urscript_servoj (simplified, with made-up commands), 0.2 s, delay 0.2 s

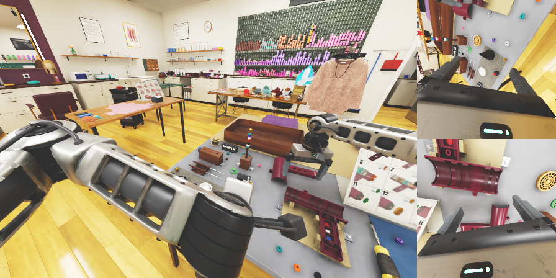R joints 93 58 -98 76 -87 85 -147, 505 -396 113, 0 0 -100, 27 96 0, 110. L joints 95 5 -93 127 -133 88 5, 339 -97 188, 61 -35 -71, -61 36 -71, 110. Torso joints 385. Base. Head -5 28. Camera 131 -7 484, 88 -8 -47, -9 -100 0
right: servoj([1.6297, 1.0101, -1.7120, 1.3194, -1.5186, 1.4909, -2.5664])
right: rq_move(0)
left: servoj([1.6510, 0.0913, -1.6218, 2.2251, -2.3171, 1.5396, 0.0824])
left: rq_move(0)
set_torso([0.385])
set_base([0.000, 0.000, 0.0000])
set_head([-0.0855, 0.4897])

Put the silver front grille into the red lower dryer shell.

right: servoj([1.6298, 1.0109, -1.7116, 1.3173, -1.5185, 1.4917, -2.5701])
left: servoj([1.6508, 0.0896, -1.6218, 2.2242, -2.3177, 1.5397, 0.0827])
set_base([0.043, -0.006, -0.2504])
